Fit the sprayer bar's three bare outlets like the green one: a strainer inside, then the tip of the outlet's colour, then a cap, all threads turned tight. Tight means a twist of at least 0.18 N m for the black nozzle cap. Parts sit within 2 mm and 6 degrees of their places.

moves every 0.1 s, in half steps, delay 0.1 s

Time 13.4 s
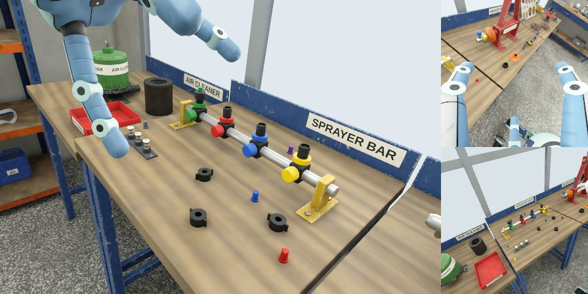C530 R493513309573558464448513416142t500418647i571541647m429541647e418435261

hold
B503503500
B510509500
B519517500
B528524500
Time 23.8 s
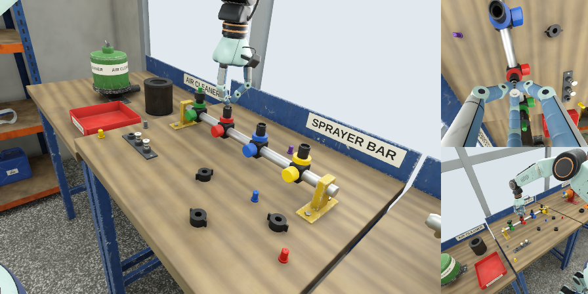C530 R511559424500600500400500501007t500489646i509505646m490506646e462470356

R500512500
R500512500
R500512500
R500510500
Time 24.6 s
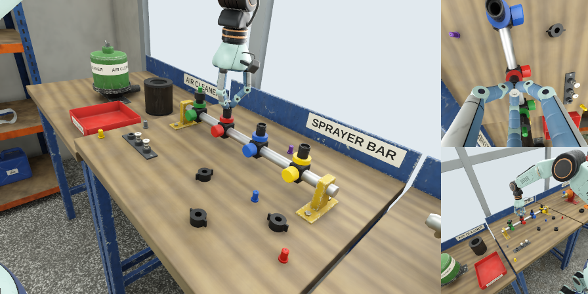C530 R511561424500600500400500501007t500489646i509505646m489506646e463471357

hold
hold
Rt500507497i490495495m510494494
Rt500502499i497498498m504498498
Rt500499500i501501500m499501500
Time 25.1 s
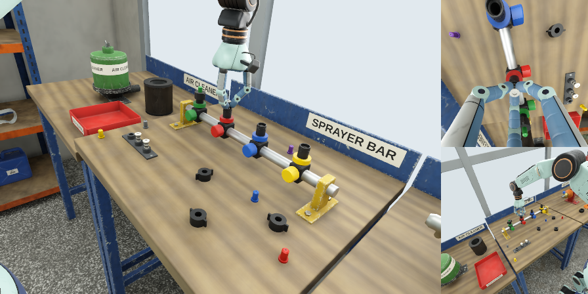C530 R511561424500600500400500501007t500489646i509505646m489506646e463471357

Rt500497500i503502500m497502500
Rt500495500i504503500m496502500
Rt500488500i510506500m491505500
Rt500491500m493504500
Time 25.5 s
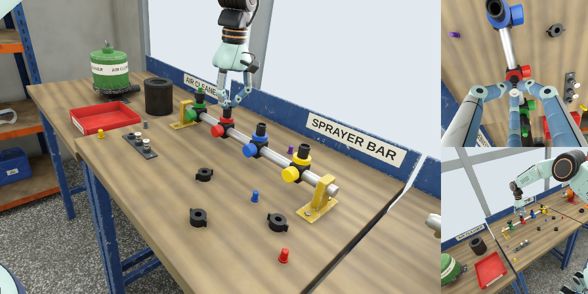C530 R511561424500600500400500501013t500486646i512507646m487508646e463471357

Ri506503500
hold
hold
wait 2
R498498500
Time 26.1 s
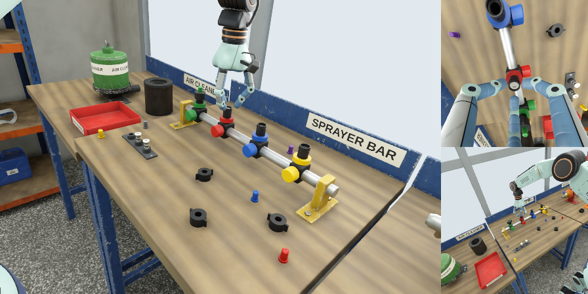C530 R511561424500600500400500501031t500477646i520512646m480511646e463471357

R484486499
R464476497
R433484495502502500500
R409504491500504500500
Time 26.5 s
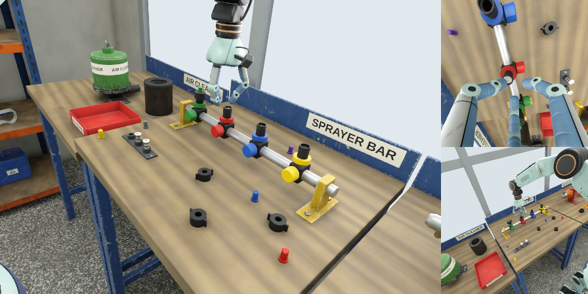C530 R505558423500600500400500502031t500477646i520512646m480511646e460468355

R397518490500506500500
R393526492500506500500
R397530492500504500500
R397532492500504500500
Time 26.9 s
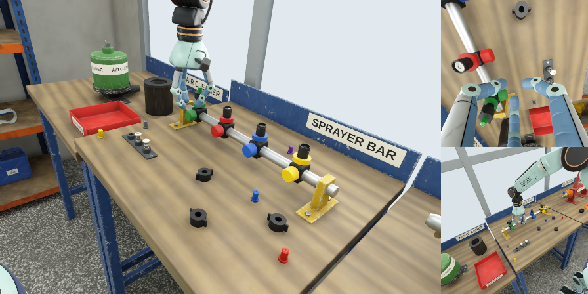C530 R483563422501600501400501505031t500477646i520512646m480511646e450460352

R399536490498504502500
R401540491498504502500
R411544493500504502500
R425544494
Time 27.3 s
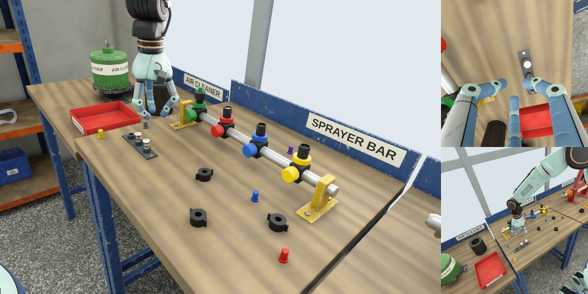C530 R461571420501600500400501509031t500477646i520512646m480511646e442457352

R452538496500502500500
R480528498
R496516498
R500508500
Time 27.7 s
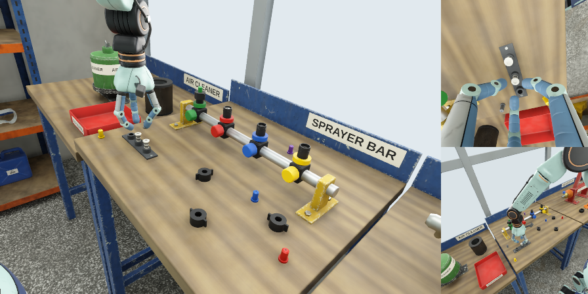C530 R452578419501600500400501510031t500477646i520512646m480511646e439458355

hold
hold
hold
R500520500t500501499i498499499m502499499
R502538498t500505498i494496497m507496497
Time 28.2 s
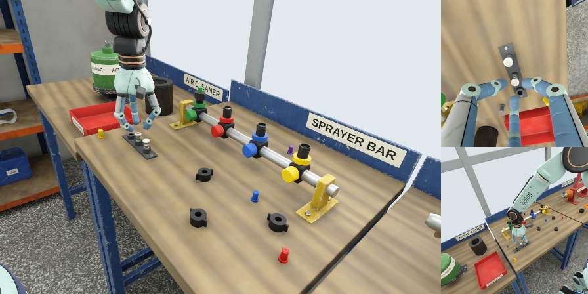C530 R452579419501600500400501510031t500477646i520512646m480511646e439458356

R502536498t500501500i498499500m502499500
R500522500t500504499i495497498m505497498
R500512500t500507498i491495496m509495496
Rt500499500i500500501m501500500
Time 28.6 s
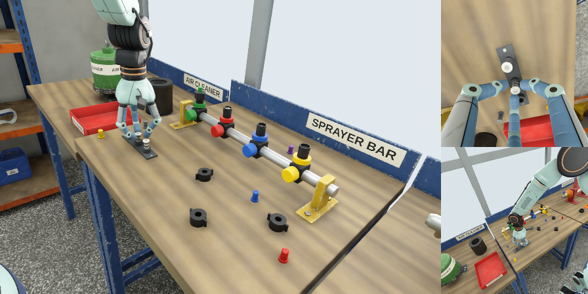C530 R452586419500600500400500510023t500480645i517509645m484509645e440461359

R500500498500500502500t500501500i498499500m503499500
Rt500497502i504503503m496503503
Rt500502500i498499500m502499500
Rt500507497i492496496m507495496
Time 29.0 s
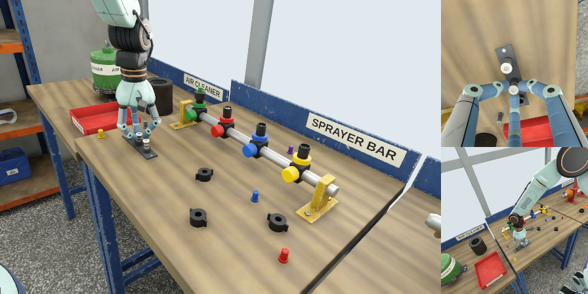C530 R452586419500600500400500510017t500481645i514508645m487508645e440461359

Rt500503501i498499501m502499501
Rt500497502i503502502m496502502
Rt500501500i499499500m501499500
Rt500508497i490494495m510494495
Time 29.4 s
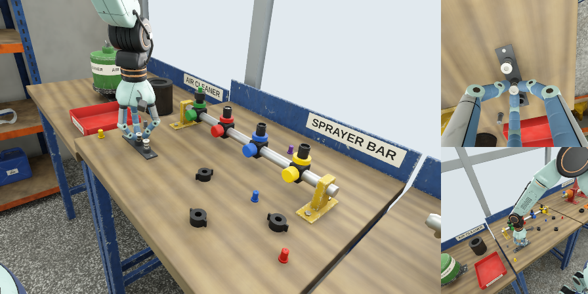C530 R452586419500600500400500510016t500483646i513508646m487507646e440461359

Rt500510495i487492493m513492493
Rm511494494
Rt500507497m508496496
Ri491494495
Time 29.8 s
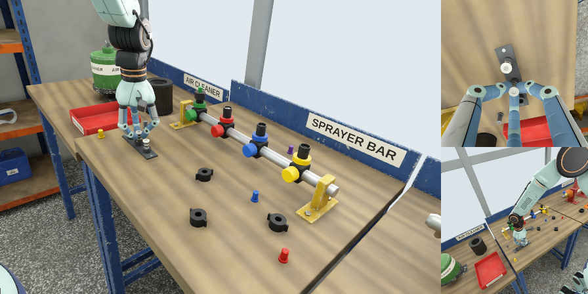C530 R452586419500600500400500510007t500486644i510506644m491504643e440461359

hold
hold
R502476500
R508452499
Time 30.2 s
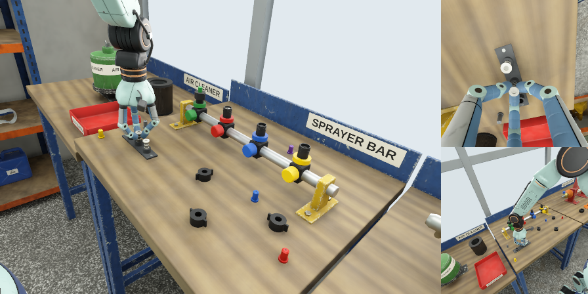C530 R452586419500600500400500510007t500487645i510506644m491505644e440461359

R534440493
R563444487
R581448484
R589452481
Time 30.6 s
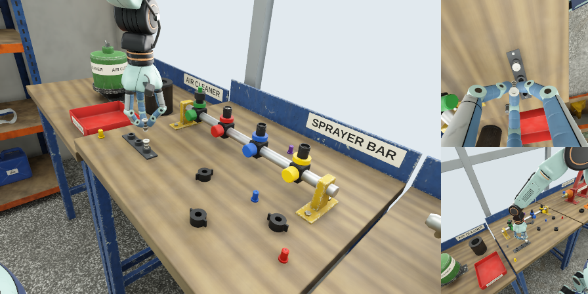C530 R459575417500600500400500510007t500487645i510506644m492505644e442456353

R591456479
R589460481
R591462481
R591464481
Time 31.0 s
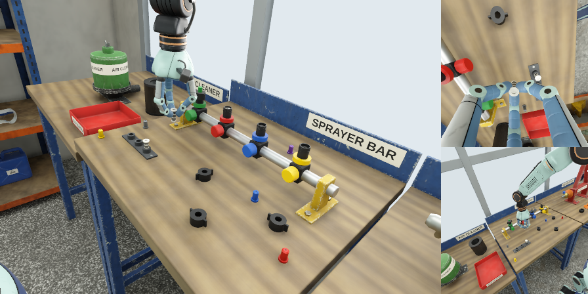C530 R479565413499600500400499510007t500487645i510506644m492505644e448455347

R593466481
R593468481
R595468479
R595472479
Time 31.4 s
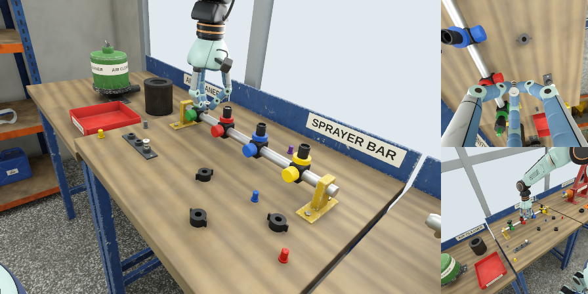C530 R499557409499600500400499510007t500487645i510506644m492505644e454456345

R599476478
R595482481500500498500
R587492481
R573504484m507497497
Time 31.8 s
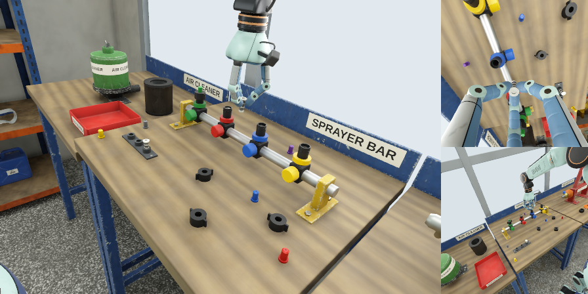C530 R520552404499600500400499510007t500487645i510506644m492505644e463461344

R545514491
R518516497
R504512500
R500506500
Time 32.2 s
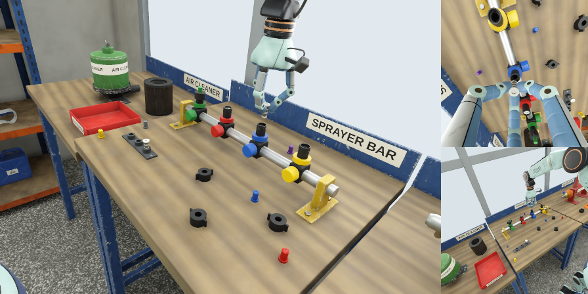C530 R531554401499600500400499510007t500487645i510506644m491505644e469466345

R500504500
hold
hold
hold
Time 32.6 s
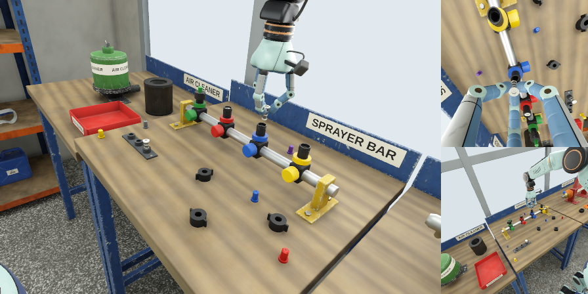C530 R531555401500600500400500510007t500487645i510506644m491505644e469466345

R500502500
R498506498
R496510496
R496510498
R498510498
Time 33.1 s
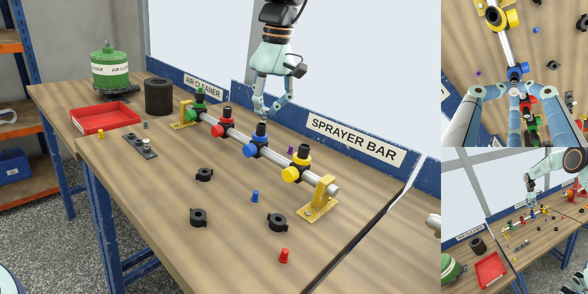C530 R530556401500600500400500510007t500487645i510506644m491505644e469466345

R500510500
R500512500
R500512500
R500512500
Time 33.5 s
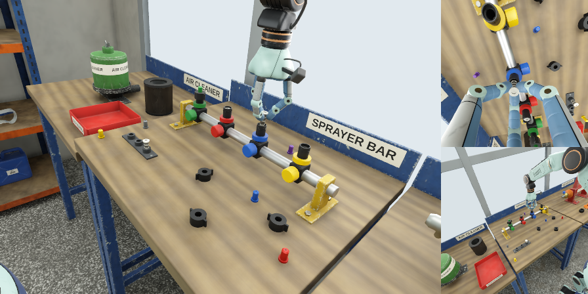C530 R530559401500600500400500510007t500487645i510506644m491505644e470467345

R500512500
R500512500
R500512500
R500510500
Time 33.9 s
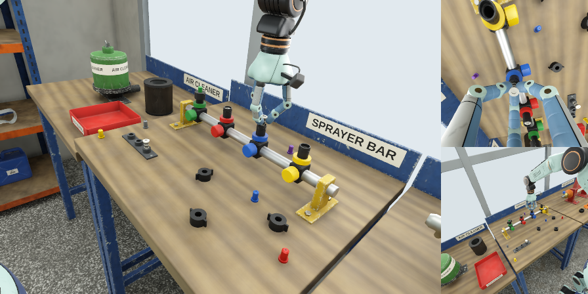C530 R530561401500600500400500510007t500487645i510506644m491505644e470467346

hold
hold
Rt500504498i495496497m504498498
Rt500501500i499500500m501500500
Rt500498500i502501500m498501500
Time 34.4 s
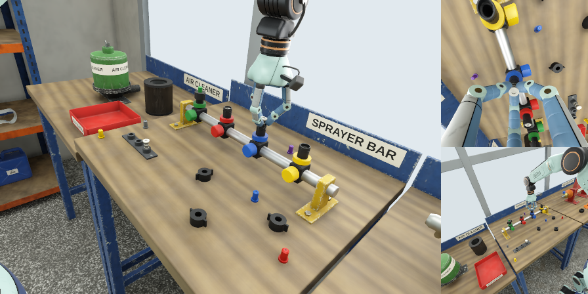C530 R530562401500600500400500510007t500486645i510506644m491505644e470468346

Rt500496500i504502500m497502500
Rt500493500i507504501m492505501
Rt500493501i508505502m490507502
Rm488507503
